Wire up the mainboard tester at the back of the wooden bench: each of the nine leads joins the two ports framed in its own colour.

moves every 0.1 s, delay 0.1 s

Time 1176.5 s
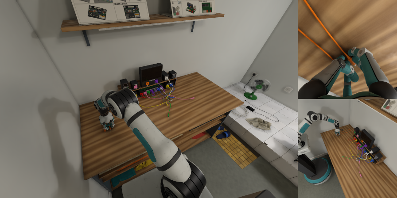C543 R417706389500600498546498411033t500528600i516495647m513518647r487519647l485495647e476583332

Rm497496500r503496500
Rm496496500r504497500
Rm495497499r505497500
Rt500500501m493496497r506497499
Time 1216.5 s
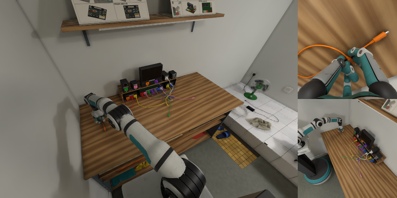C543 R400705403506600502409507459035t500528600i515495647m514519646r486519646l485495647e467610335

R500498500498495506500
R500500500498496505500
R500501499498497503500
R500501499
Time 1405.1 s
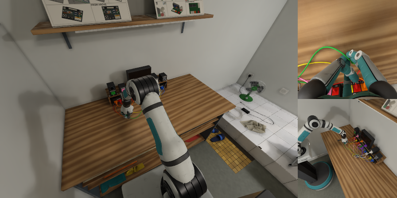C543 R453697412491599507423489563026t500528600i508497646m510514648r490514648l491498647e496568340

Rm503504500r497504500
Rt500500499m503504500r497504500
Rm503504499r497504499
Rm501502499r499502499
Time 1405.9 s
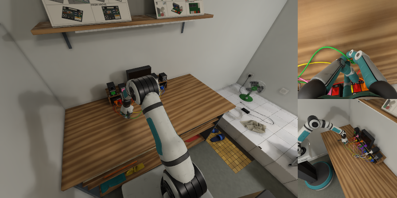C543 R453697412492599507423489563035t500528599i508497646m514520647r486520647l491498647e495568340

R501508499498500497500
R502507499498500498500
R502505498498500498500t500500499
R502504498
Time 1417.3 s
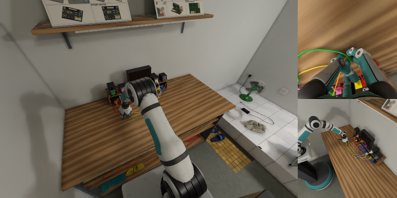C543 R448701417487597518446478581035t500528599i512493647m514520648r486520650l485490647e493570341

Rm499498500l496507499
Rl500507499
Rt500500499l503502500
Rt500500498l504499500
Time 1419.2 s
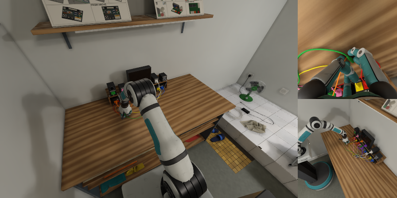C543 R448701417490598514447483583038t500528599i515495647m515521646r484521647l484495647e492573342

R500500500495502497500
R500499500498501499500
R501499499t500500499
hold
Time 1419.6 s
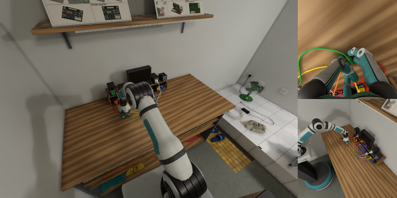C543 R448702418498600504449495586038t500528600i515495647m515521646r484521647l484495647e490578344

Rt500500499
Ri501500500
Rt500500501i495502500m497496501r503496501l505501500
hold
hold
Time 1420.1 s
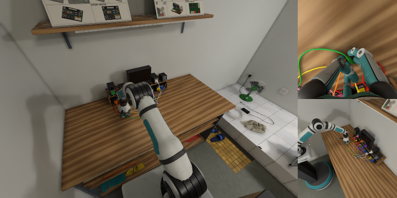C543 R447702418498600504449496586036t500528599i513496647m515520647r485520647l486495647e490578344

Ri495502500m497496500r503495500l505502500
Ri495502499m496495499r504495499
Rt500500499m497496500
Ri494502497m496495499r505495498l505502498
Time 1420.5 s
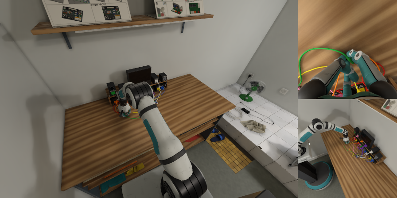C543 R447702418498600504449496586031t500528600i510497648m512517648r487517648l490497648e490578344

Rt500500499i493502497m495495499r506495498l507503497
Ri492503496m493494497r507494497l509503496
Ri491503494m492493495r509493495l510504494
Rt500500501i492503495m492495496l509503495
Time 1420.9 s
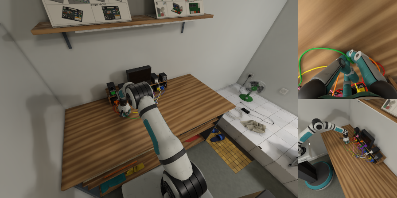C543 R447702418498600504449495586028t500528599i509497648m512514649r488515648l491497648e490578344

hold
hold
R501499499
hold
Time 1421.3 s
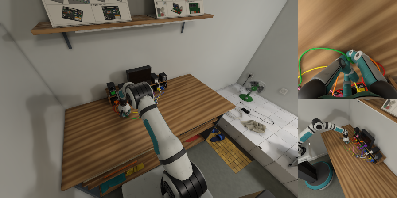C543 R447702418498600504449495586027t500528600i509497648m512514648r489514648l491497648e490578344

R501497499
R501496500
R501494500
R501493500
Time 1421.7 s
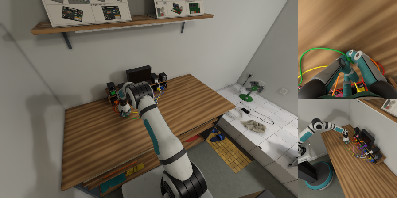C543 R447701418498600504449496586027t500528600i509497648m512514648r489514648l491497648e490578344

R501492499
R501492499
R501494500
hold
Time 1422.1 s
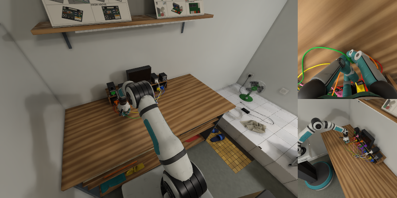C543 R447698417498600504449495586027t500528600i509497648m512514648r489514648l491497648e491576343

hold
hold
R501494499501500500500
R500489499501500501500
R499484500502500501500
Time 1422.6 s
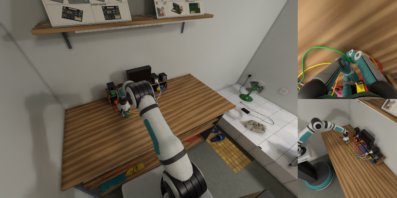C543 R447697418498600504449495586027t500528600i509497648m512514648r489514648l491497648e491576343

R499482501502501501500
R497479502502501502500
R495478503503501502500
R493476504503501502500
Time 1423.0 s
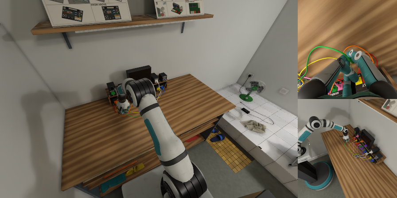C543 R446690418496600507450492586027t500528600i509497648m512514648r489514648l491497648e492571340

R492476505503501502500
R491476508503501502500
R490478510504501502500
R488479512504501502500
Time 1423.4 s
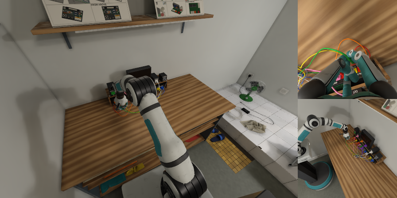C543 R442680421493599512452486587027t500528600i509497648m512514648r489514648l491497648e493567338

R487480513504501502500
R486482515504501502500
R486485516504501502500
R486489517503501502500
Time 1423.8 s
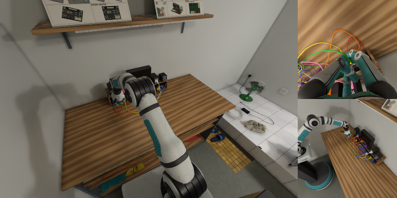C543 R436672427491598518454480586027t500528600i509497648m512514648r489514648l491497648e491568337

R486491517503501502500
R487493517503501502500
R488494517503500502500
R490496516
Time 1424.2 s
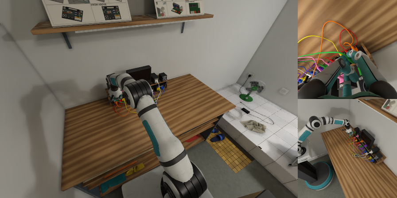C543 R430668435489597522456475586027t500528600i509497648m512514648r489514648l491497648e489573340

R492497514
R494499512
R495499510
hold
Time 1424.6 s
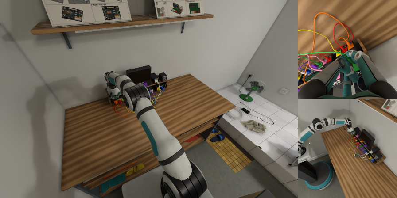C543 R425668441488596523455474586027t500528600i509497648m512514648r489514648l491497648e487581343

R500499501
hold
hold
R501498501
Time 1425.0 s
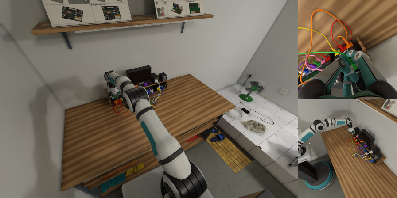C543 R424668443488596524455474586027t500528600i509497648m512514648r489514648l491497648e486584344

R500498503
R499498503
R499499502
R500499501
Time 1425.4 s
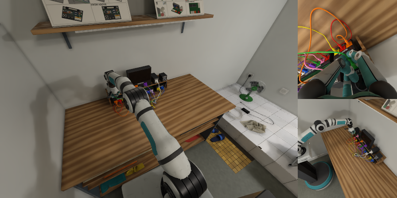C543 R424667444488596524455473586027t500528600i509497648m512514648r489514648l491497648e486586345

R500498501
R501498501
R501499501
hold
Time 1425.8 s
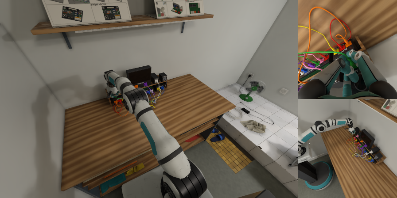C543 R423667445488596524455474586027t500528600i509497648m512514648r489514648l491497648e485588346

hold
hold
R500498500
hold
R500498500
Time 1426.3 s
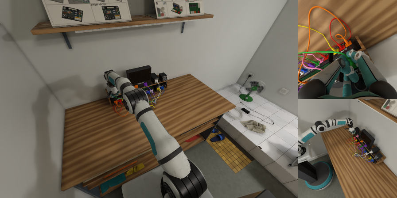C543 R423667445488596524456474586026t500528600i509496648m512513648r489513648l491496648e485589346

R500497501
hold
hold
R501498501
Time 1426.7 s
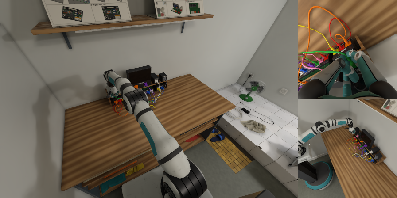C543 R423667446488597523455474586025t500528600i509496648m512513648r488512647l492496648e485590346

hold
hold
hold
R500497500501502501500i497503498m496501497r504502499l502504498
R500496500501503501500i495505496m494502496r505502498l502505496
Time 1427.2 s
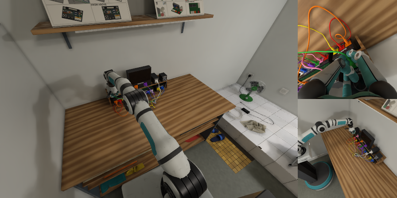C543 R423667446488597523455474586025t500528600i509496648m512513648r489512647l491496648e485590346

Ri494506495m493504496r507503497l503507495
R501497500501501500500i492506495m491502496r509503497l505507494
R500497501i492505495m490501497r512502497l508506494
R500497501501500501500m489499498r514500497l510504495
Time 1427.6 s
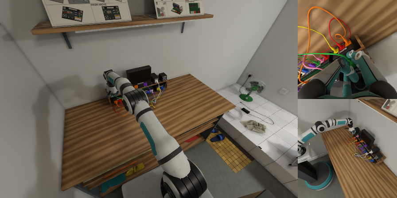C543 R423667446488596524458473587028t500528600i508498646m511515646r488515647l490499646e485589346

hold
hold
Ri500498500m499497500r503498499l503498500
Ri499497501m498496500r505497498l505497500
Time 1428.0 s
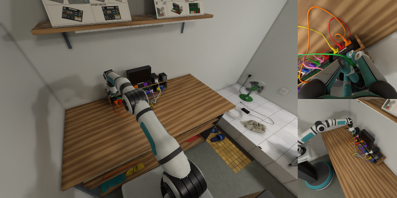C543 R423667446488596525458472587027t500528600i508499646m510515647r488514647l490499647e485588346

Rm496495499r507496497l506497499
Ri496499499m494496498r509497497l508500498
R501499500i493503497m491497497r510498497l509503496
R501499500501500501500i491506494m489500496r511500497l509506494
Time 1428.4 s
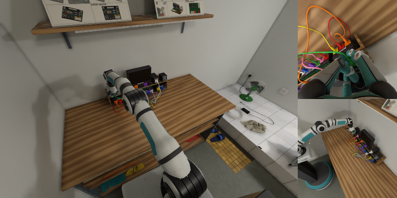C543 R422667446488596525458472587024t500528600i510494649m512511648r489512646l492494648e485589346

R501500500
R501499500502500501500
R501500501i495504496m496503498r501503500l500505497
Ri493505495m494504498r501504500l499506496
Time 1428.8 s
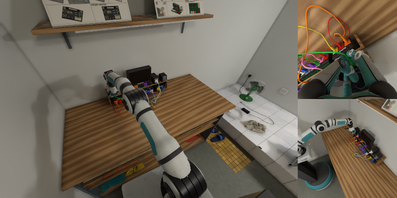C543 R422667446487596526459471586024t500528600i510496648m512512647r490512647l492495648e485587345

Ri492507493m492504497r503505499l499508496
Ri491508493m490504498r506505499l503509495
Rm490503499r509504499l507508495
R500499501i493507497m491502501r513501499l512507496
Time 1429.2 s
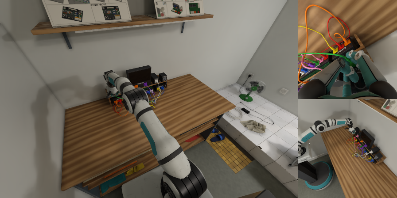C543 R422667446487596527459470586027t500528600i507498645m509514645r487515647l488498646e485587345

hold
hold
R500500501
R500500500i499497499m499496497r504496497l504497497
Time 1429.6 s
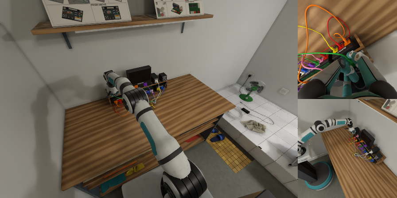C543 R422667446487595527459470586028t500528600i508500647m510516648r488516648l490500648e485587346

R500500500501500500500i499495498m499494495r506494495l506495495
Ri498494497m498493494r508492493l507493495
R501500499i496496496m496493494r510493494l509496494
Ri494499496m493495496r511495495l509500495
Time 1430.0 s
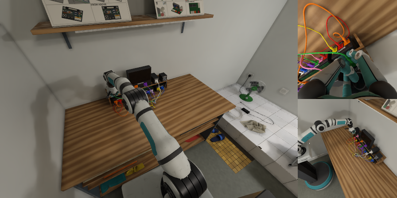C543 R422667446487595528459469586026t500528600i510496647m512513646r488513647l491496647e485587345

Ri491503496m491498498r512497496l509504496
hold
hold
hold
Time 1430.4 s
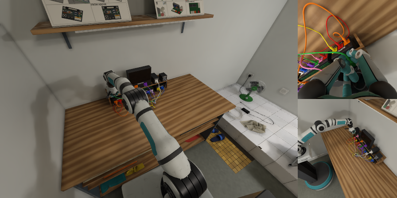C543 R422667446487595528459469586024t500528600i510495647m512511646r490511646l493494646e485587345

R502499497500500501500i495504498m496504501r501503501l500506500
R502500497501500502500i492506498m494505502r502504502l499508500
R502499498502500502500i490507496m492506502r504505501l500510499
R501499500503500501500i488506495m491504501r507503500l503509497
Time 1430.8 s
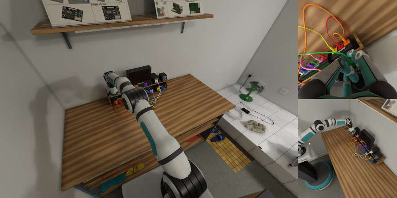C543 R422667446486595528459468586027t500528600i510498648m511514647r488514648l490497648e486585344

R501498502504500501500i489503493m491502499r510500497l507506495
R500498503504500502500i490501493m493500497r514497495l511503493
R500499503503500502500
R500499503503500502500
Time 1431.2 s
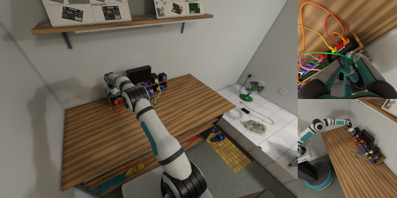C543 R422667446484593533460464584027t500528600i507499647m509515648r487516648l488500648e486582343

Ri501499499m500499498r504497498l505498498
Ri501499499m500499498r506497497l508498497
Ri500499498m499498498r508496496l510498496
Ri497501497r510497495l512500494
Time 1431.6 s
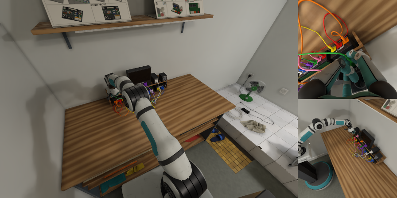C543 R422668447483592535460461583026t500528600i510496647m511513646r488513647l490496648e486580343

Ri494503497m495500499r511499495l512503493
Ri490505496m492501500r511500496l511505493
R500497500
R499496503500499500500
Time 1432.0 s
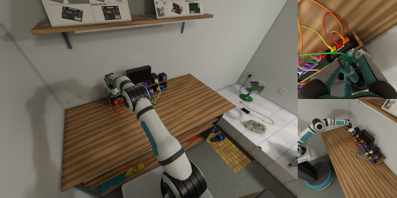C543 R422668447483592535460461583024t500528600i511496648m513512647r491512645l493495647e486580343

R498496504i495502498m496501499r500501502l499503500
R498497505i493503496m494502498r500502502l499505499
R498497505502500501500i490506494m492503497r500504503l499507498
Ri489509492m492503497r503506502l502511496
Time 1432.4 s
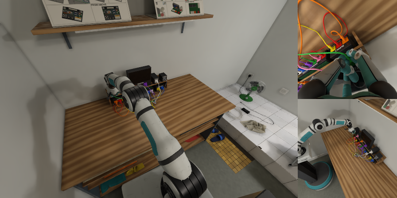C543 R421667448483592534460462583024t500528600i510494648m510512647r489511647l490494648e486582344

Ri488513492m493503499r506507501l506515495
R500497504i489515491m494503500r510507499l510517493
hold
hold
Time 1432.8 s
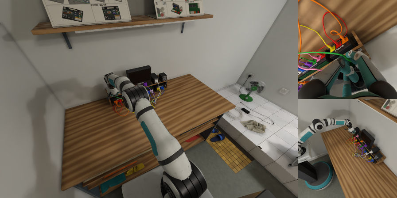C543 R419674449483592535461461583028t500528600i507497647m509515646r487515649l488497648e482589344

Ri501500500m501496500r504496497l506500497
Ri501499500m502493499r507492495l509499496
R498497505i501499500m502491499r509490493l511499494
Ri497504498m500493499r510491493l512504492
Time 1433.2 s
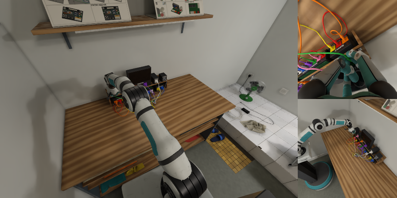C543 R419674449483592535461461583027t500528600i509496647m510514647r488515648l490496648e482589344

R499498501i494509496m497497499r510494494l512511491
Ri490514493m493502498r510497496l511516490
R498498500501500501500
R498497501
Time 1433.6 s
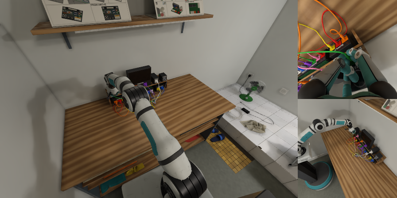C543 R421667448483592535460461583022t500528600i512493649m513509647r491510645l493493647e486582344

Rm495504499r500505502l500507500
Rm493505499r500506502l500509500
Rm492506498r501508503l501512499
Rm492504499r504508502l504514497
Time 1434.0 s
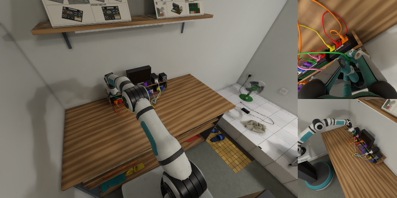C543 R421667448483592536460461583025t500528600i511496648m511513647r489512646l491494648e486582344

Ri491507494m495501499r507506501l510517492
Ri492508494m496498499r511503498l514508491
hold
Rm503494500r506494496
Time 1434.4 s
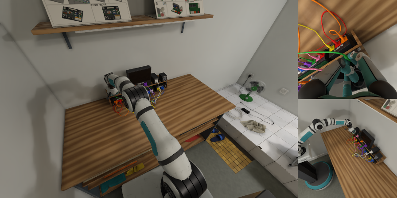C543 R421667448482592536460460583029t500528600i509503646m508516647r487516649l486503649e486582343

R500497503m503492499r508491493l512505492
Ri490506493m504489498r510489492l511506493
R500497502m503488497r511488491
R500497502501499500500i488508492m501488496r512488490l509507494
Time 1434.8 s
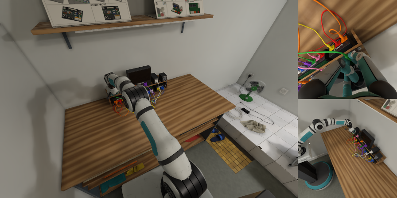C543 R421667448482592536460460583027t500528600i511503647m510514648r489514647l488502648e486582343

R500497502i490509493m499495498r513488490l511507493
R499497502
R499497502501500501500
hold
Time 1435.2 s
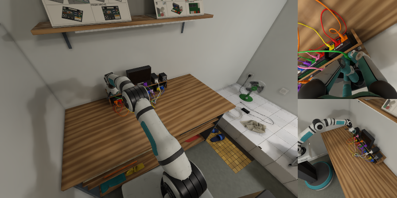C543 R421667449482591537460459582025t500528600i511501648m511513648r489512646l489501648e486582343

R499497502m496500497r502502501
Rm495501496r502503501
Rm494501495r503505501
Ri499503498m494500495r505503500l500501499
